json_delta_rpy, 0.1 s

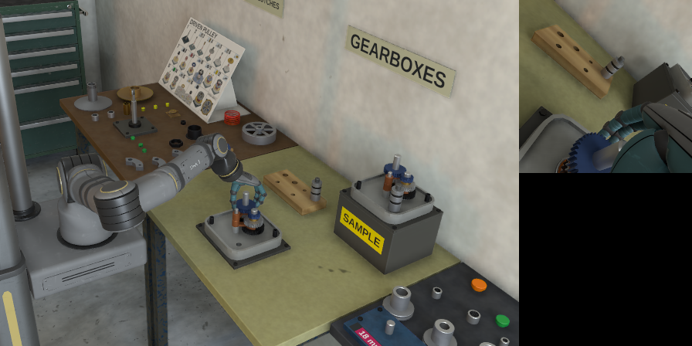R 445 -123 90, -1 0 -100, 98 -19 -1, 47, tips 13 8 105, 20 67 105, 5 68 105. Base. Camera -259 -1198 947, 49 71 -51, 84 -54 6

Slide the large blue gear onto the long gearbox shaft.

{"arm": {"grip": 0.40}}
